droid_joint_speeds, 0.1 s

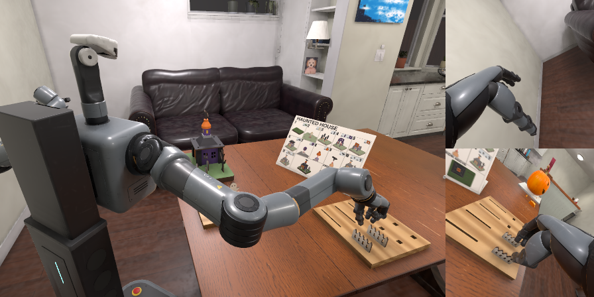R joints -39 75 35 88 64 -47 26, 376 -776 136, 8 -7 -99, 76 -65 10, 24, tips 16 27 123, 25 67 125, 6 66 124, -13 40 66. L joints -37 56 54 117 26 -80 54, 297 740 273, 11 32 -94, -31 -89 -34, 96, tips 17 13 122, 29 -106 123, 6 -107 125, -18 -107 121. Torso joints 587. Base. Camera -397 -650 673, 81 42 -42, 46 -89 1

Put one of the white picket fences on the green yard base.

[0.11, 0.04, -0.15, -0.10, 0.00, 0.07, 0.00, 0.75, 0.000, 0.000, 0.000, 0.000, 0.000, 0.000, 0.000, 0.000, 0.000, 0.000, 0.000, 0.000, 0.00, 0.01, 0.00, 0.00, 0.00, -0.01, 0.01, 0.00, 0.000, 0.000, 0.000, 0.000, 0.000, 0.000, 0.000, 0.000, 0.000, 0.000, 0.000, 0.000, 0.000, 0.000, 0.000, 0.00]
